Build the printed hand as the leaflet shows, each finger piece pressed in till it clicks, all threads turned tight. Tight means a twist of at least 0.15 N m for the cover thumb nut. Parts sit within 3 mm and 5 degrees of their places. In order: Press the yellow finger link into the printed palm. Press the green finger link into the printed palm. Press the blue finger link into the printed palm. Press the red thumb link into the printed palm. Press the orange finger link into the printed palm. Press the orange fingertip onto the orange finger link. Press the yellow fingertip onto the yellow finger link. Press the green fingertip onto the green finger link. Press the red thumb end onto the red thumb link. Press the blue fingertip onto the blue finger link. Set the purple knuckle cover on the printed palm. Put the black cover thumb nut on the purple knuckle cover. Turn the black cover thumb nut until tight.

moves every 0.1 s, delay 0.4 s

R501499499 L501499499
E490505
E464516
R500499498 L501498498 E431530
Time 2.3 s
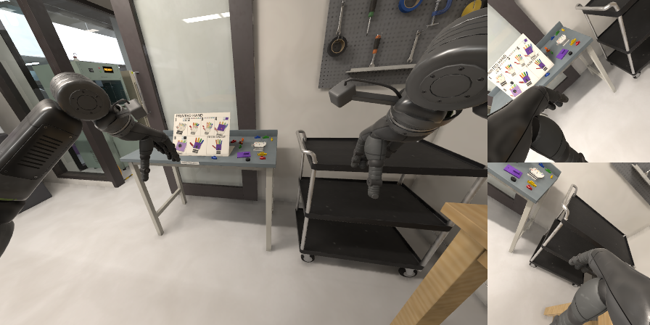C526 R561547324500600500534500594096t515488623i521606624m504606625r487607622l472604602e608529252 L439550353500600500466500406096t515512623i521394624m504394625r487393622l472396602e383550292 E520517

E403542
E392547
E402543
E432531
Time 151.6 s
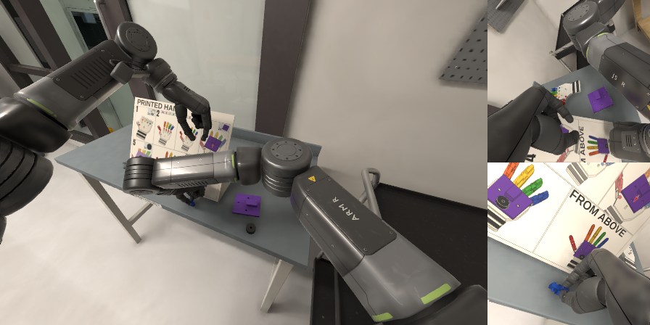C538 R459611339500600499553500585000t515538624i516554626m507543571r490541564l479540557e523553314 L470557351500600500400500500005t515468625i515438626m506456574r490460566l479460560e420535287 E486532

R555497485501471500500 L517499499504499500500
R555499493501468500500m500500497r500501497l500501498 L525508499507498501500e496503499
R554500502500465499500e588506494 L530519499510497501500e491508499
R552499512501464500500e591510484 L531524499512497500500e489511498
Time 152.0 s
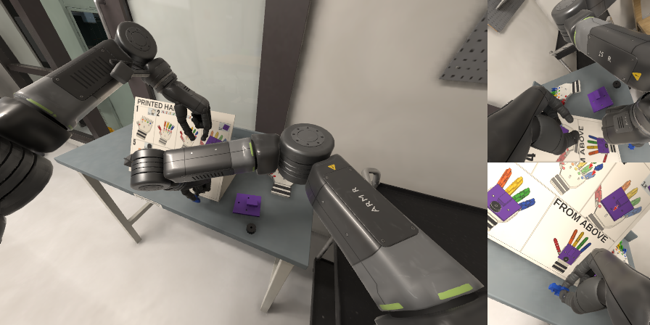C538 R467602336500600501540499592000t515538624i516554626m507544568r490540560l479540555e535544318 L470557351500600500400500500005t515468625i515438626m506456574r490460566l479460560e420535287 E486532

R550499519501464500500m500501498r500501499l500501498 L529523498512497499500e491509499
R548499525501465500500 L527521498512497500500e493510499
R546499528501467500500 L525520498512498500500e496509500
R542499530501470501500m500501500r499501499 L524520498512498501500
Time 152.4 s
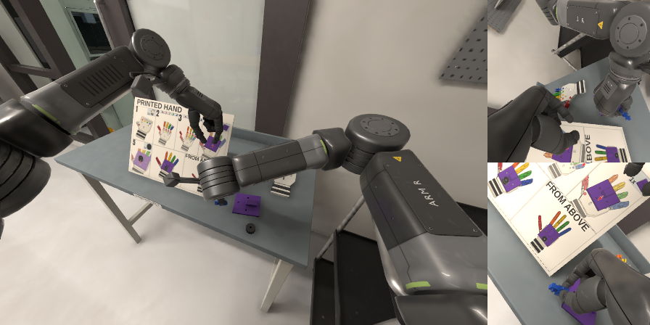C538 R489602334500600502495498600000t515538624i516554626m507544564r490541557l478541552e569542319 L479561351499600510400499497005t515468625i515438626m506456574r490460566l479460560e418536287 E486532

R539497530501472501500 L523519498511497501500
R538499530501476501500 L526522498511497501500
R540499533502480501500 L530525499512497501500
R541498535501487500500 L534528499510498500500
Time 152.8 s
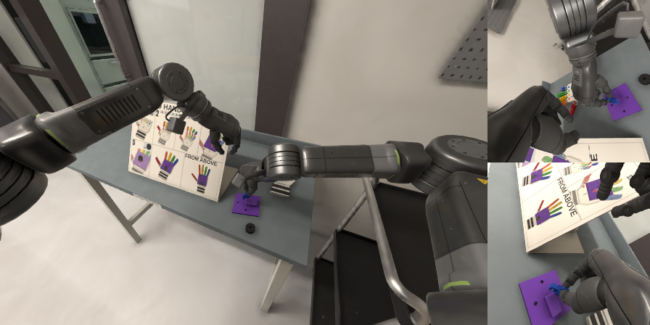C538 R510602343499600502447497585000t515538624i516554626m507545563r490542556l478542551e601546306 L491570352498596527400500493005t515468625i515438626m506456574r490460566l479460560e414540287 E486532

R541499535 L537530499506499500500e525508510
R540498535 L538531500503500500500e531510511
R539499535 L539531501e536512511
R538498536501500500500 L538532501e535519509
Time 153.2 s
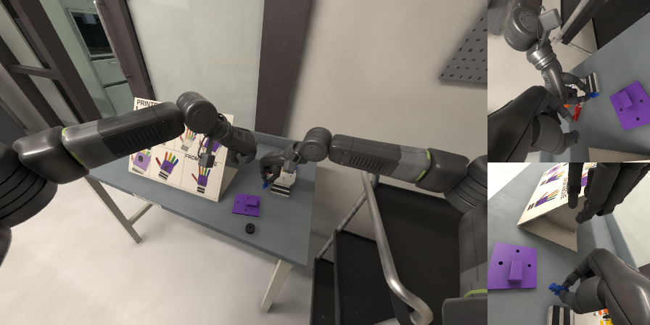C538 R527602357496600503421495561000t515538624i516554626m507545563r490543556l478542550e612549297 L502580352495590542401499488005t515468625i515438626m506456574r490460566l479460560e417542288 E486532

R537499537 L536533500e535530508
R536499538 L526531500e527529505
R535500538 L513526499e515525502
R529502531 L503518499e506521500
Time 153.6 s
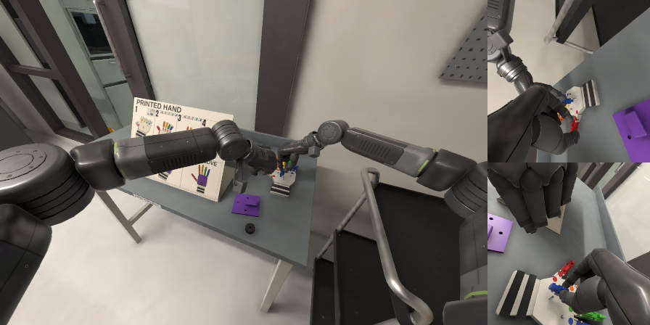C538 R544602373495600502418495557000t515538624i516554626m507545563r490543556l478542550e612552297 L519593353494588547401500488005t515468625i515438626m506456574r490460566l479460560e429546292 E486532

R519508520 L500512498e503518499
R510507510 L499507499e502511499
R504503502 L500506499
L500504499
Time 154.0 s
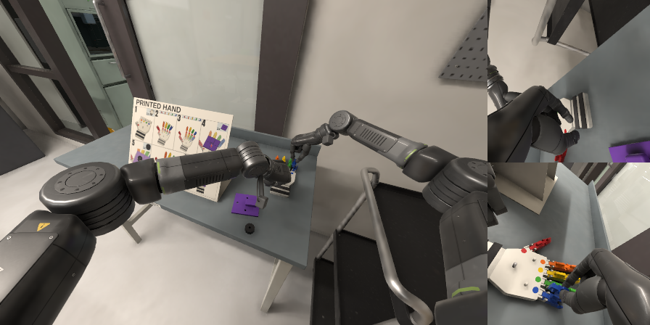C538 R560602389495600502418495557000t515538624i516554626m507545563r490543556l478542550e605554302 L530607353494588547401500488005t515468625i515438626m506456574r490460566l479460560e439557294 E486532

hold
Li500499500
R499499500
hold
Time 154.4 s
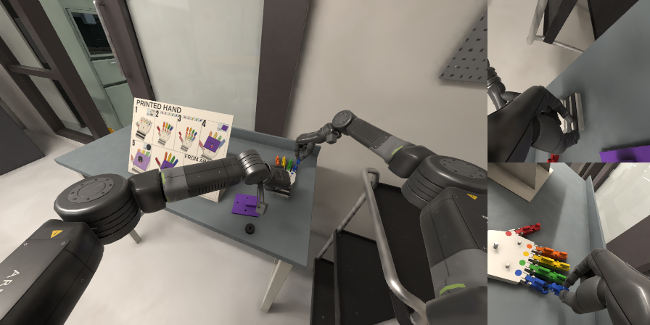C538 R565605395495600502418495557000t515538624i516554626m507545563r490543556l478542550e601556306 L531611354495588548401501488005t515468625i515439626m506456574r490460566l479460560e440562294 E486532

Li500498500
R498500499500499501500 L498503498
R497503499499499502500
R497506498
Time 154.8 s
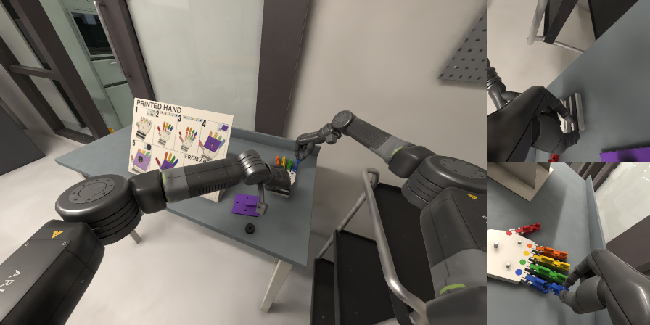C538 R565605395496600503418495557000t515538624i516554626m507545563r490543556l478542550e601556307 L531611354495588548401501488005t515468625i516440625m506456574r490460566l479460560e440562294 E486532

R498505497 Li499498501
R498504497
R498504497
R498505497
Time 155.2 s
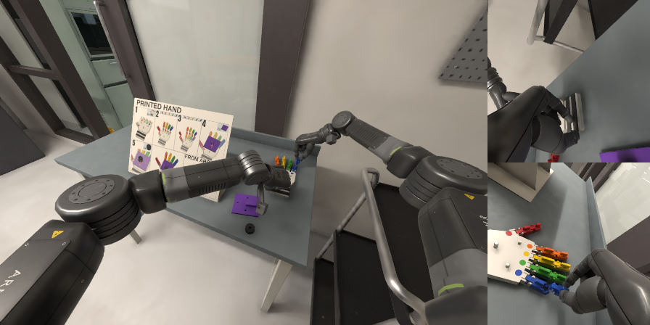C538 R565606396494600502418494556000t515538624i516554626m507545563r490543556l478542550e600557307 L531611354495588548401501488005t515468625i516439625m506456574r490460566l479460560e440562294 E486532

R499505498
R500504499 Li499497501
hold
hold
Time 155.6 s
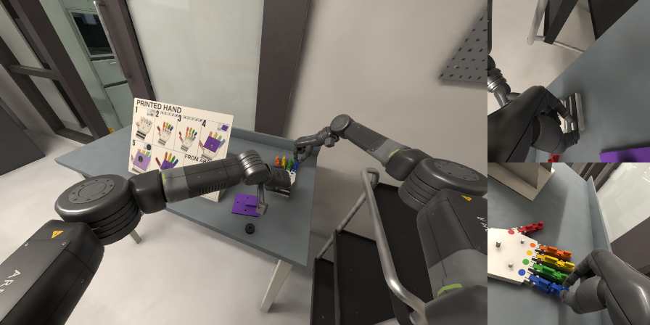C538 R564609395494600502418494557000t515538624i516554626m507545563r490543556l478542550e600558307 L531611354495588548401501488005t515468625i515439625m506456574r490460566l479460560e440562294 E486532

hold
Li500497501
R499499499
R498499499
